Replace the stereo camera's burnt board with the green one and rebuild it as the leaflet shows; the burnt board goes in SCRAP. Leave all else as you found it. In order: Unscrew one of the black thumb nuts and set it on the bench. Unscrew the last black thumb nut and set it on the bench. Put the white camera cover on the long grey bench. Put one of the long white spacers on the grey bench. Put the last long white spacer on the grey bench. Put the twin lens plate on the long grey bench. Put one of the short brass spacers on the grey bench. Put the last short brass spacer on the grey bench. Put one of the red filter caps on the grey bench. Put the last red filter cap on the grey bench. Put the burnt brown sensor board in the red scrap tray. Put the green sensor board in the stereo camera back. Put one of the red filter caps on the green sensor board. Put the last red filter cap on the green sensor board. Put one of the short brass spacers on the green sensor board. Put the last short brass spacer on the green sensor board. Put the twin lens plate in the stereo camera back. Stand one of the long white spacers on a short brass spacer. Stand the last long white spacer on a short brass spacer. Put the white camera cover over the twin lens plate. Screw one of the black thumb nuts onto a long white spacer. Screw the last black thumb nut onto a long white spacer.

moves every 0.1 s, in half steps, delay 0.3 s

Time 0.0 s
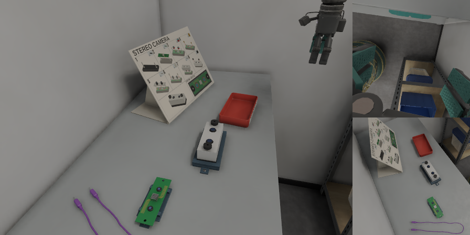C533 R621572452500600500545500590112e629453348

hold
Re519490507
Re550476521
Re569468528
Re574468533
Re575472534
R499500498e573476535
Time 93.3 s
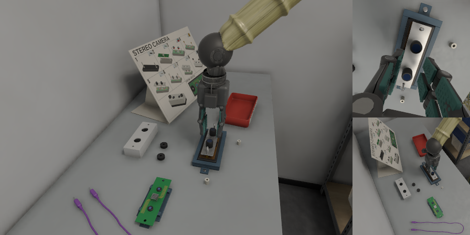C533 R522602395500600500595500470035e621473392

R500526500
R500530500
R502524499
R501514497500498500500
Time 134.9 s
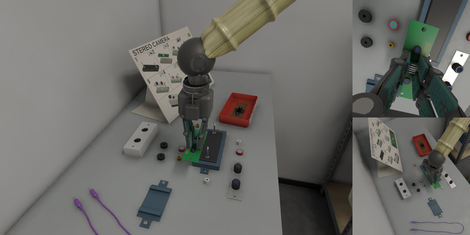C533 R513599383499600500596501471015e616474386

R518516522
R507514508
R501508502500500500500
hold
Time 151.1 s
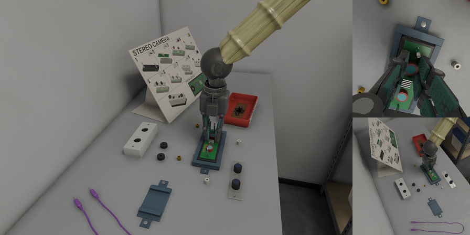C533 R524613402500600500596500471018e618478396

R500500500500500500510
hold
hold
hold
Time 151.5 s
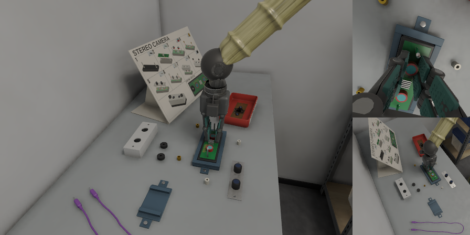C533 R525613402500600500596500471019e618478396

R499498498
R499490498e505498504
R499476498e511494503
R491458494e513486494
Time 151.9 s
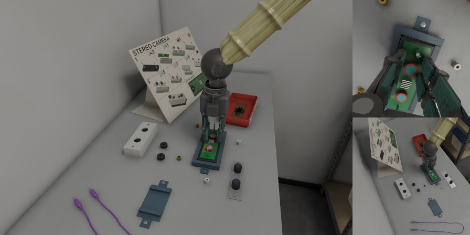C533 R525613402500600500596500471029e618478396

R479448485e506484487
R458460469e484498477
R438482456e460514468
R428504448e445528463
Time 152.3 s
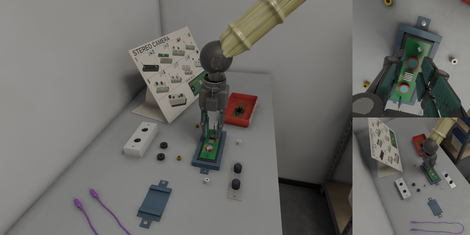C533 R522605400500600500596500471029e620476395

R426514447e440536464
R432518450e443538467
R440518455e450534472
R452518464e460530477
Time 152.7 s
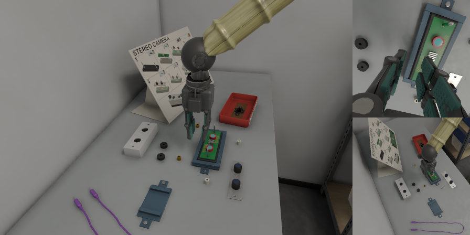C533 R508605390500600500596500471029e609481387

R464518475e471526483
R480518486e480518491
R491512494e489510497
R499506498e496504500
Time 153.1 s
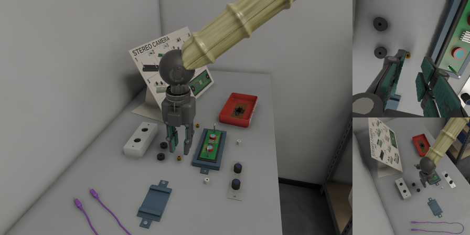C533 R497609381500600500596500471029e600488382

Re498502501
hold
hold
R500510500
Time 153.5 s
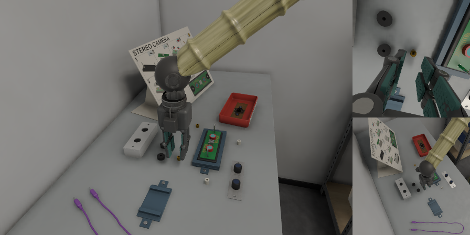C533 R496611381500600500596500471029e599489382

R499522498
R499534498
R500536500
R500528500
R500518500
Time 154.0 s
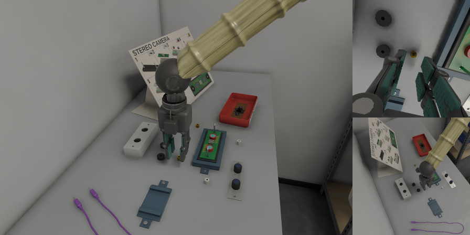C533 R495614381500600500596500471029e597491382

hold
hold
R502498499500500500479
hold
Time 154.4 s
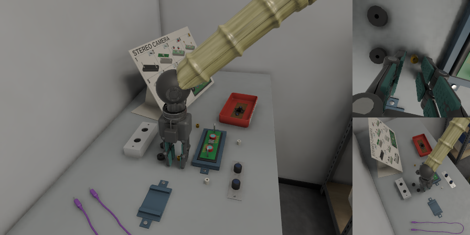C533 R496620381500600500596500471029e595493382

hold
hold
hold
R499500498500500500496
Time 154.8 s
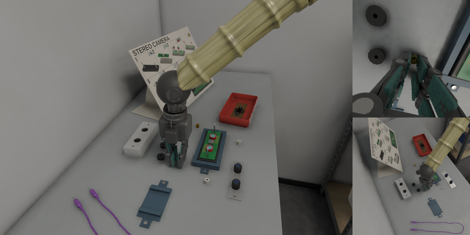C533 R496619381500600500596500471011e596493382

hold
R500500500
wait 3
R506490499
R514478496e515482502
R528460492e530464503
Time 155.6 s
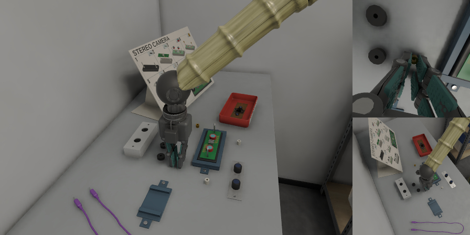C533 R496620381500600500596500471011e596493382

R545446489e542448500
R554434488e552438497
R557434486e556438496
R554444488e550448498
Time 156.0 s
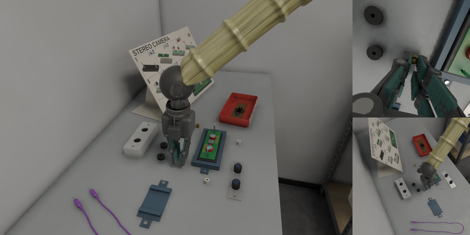C533 R500613380499600500596501471011e602485382

R546460491e541460498
R535486493e525478499
R525506494e512492500
R512516497
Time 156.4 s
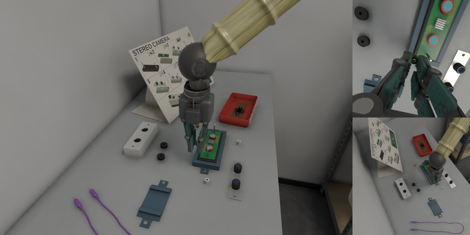C533 R512600377499600500596501471011e613473381

R504516500
hold
hold
hold
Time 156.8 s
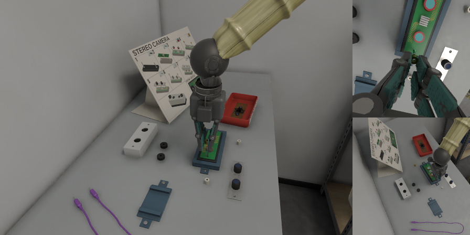C533 R517601376500600500596500471011e614473381

R499500498
R499502498
R502504499
R502506499
R500508500
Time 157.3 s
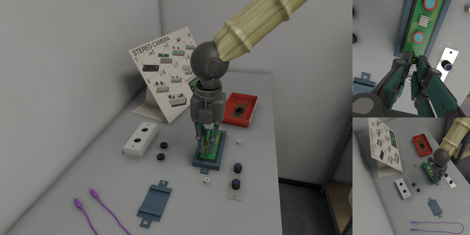C533 R517602376500600500596500471011e614473381

R500508500
R500508500
R500508500
R500510500
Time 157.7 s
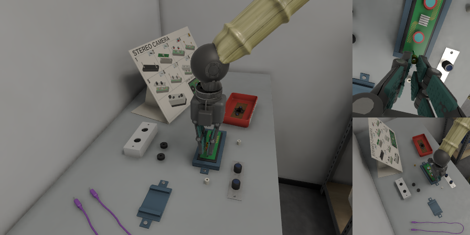C533 R517604376500600500596500471011e613473381

R500510500
R499510498
R501510497
R502510499
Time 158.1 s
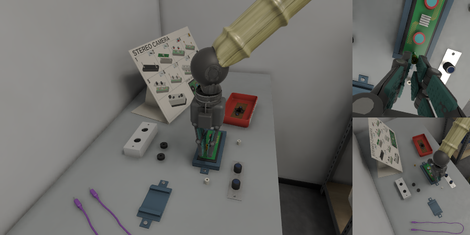C533 R517606376500600500596500471011e612474381

R500510500
R500512500
R500512500
R500510500e494506506
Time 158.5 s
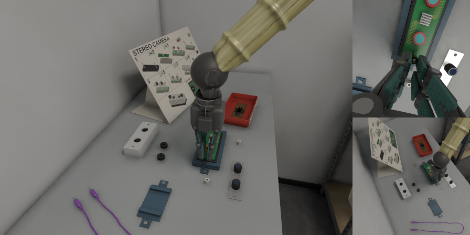C533 R517608376500600500596500471011e611475381

R500510500e494506506
R500512500e494506501
R501512497e495506499
R501510497e496504500
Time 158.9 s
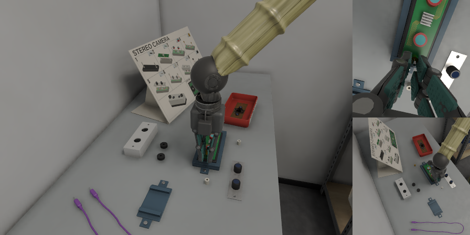C533 R517611376500600500596500471011e610476381

Re497502502
R500502500
hold
hold
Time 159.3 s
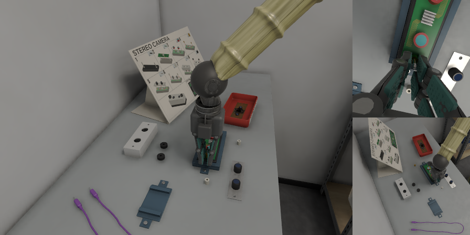C533 R517613376500600500596500471011e609477381

R500502500500500500510
hold
hold
hold
R500492500
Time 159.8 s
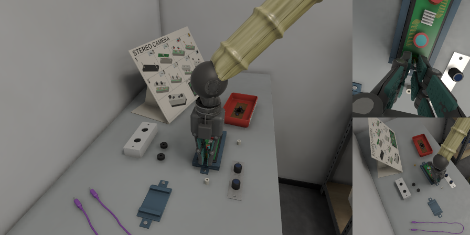C533 R517613376500600500596500471014e609477381

R500480500
R500458500
R502434499
R501422509e535472504
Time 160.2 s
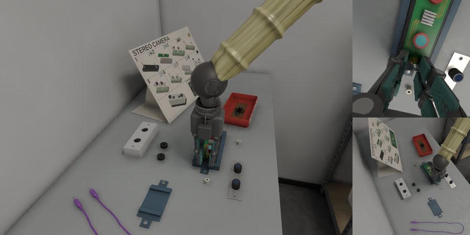C533 R517612376500600500596500471021e610477381

R500424531e536480518
R497450560e527494533
R497484588e515512547
R498508609500500500506e507526559
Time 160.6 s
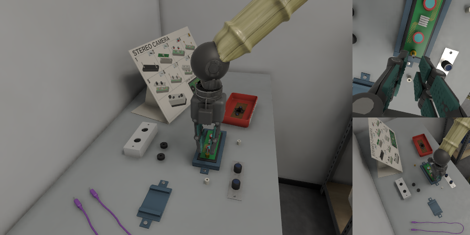C533 R517598378500600500596500471021e617471382

R498520620e503536563
R496520624e501540563
R496520621e499542559
R498524609e497540553
